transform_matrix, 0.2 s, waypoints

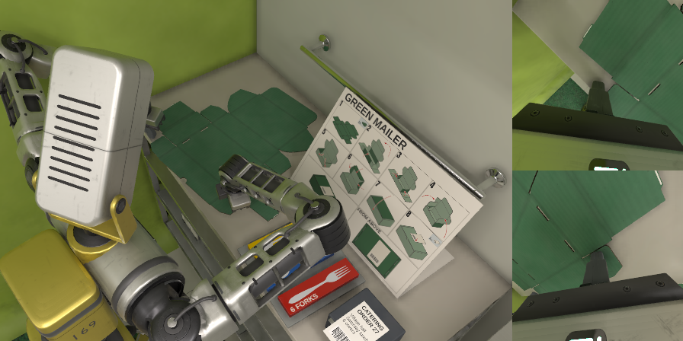R 394 72 16, 16 28 -95, -35 -88 -32, 0. L 366 417 14, 17 9 -98, 46 -89 -1, 0. Base. Camera -44 -507 1036, 42 47 -78, 74 -67 0
right matrix: 0.921 -0.354 0.160 0.394 -0.386 -0.879 0.279 0.072 0.041 -0.319 -0.947 0.016; gripper: 0.000
left matrix: 0.872 0.459 0.169 0.366 0.449 -0.889 0.094 0.417 0.194 -0.006 -0.981 0.014; gripper: 0.000
base: 0.000 0.000 0.000

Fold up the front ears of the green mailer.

right matrix: 0.921 -0.356 0.158 0.395 -0.387 -0.883 0.267 0.070 0.044 -0.307 -0.951 0.011
left matrix: 0.873 0.458 0.169 0.369 0.449 -0.889 0.091 0.408 0.192 -0.004 -0.981 0.012
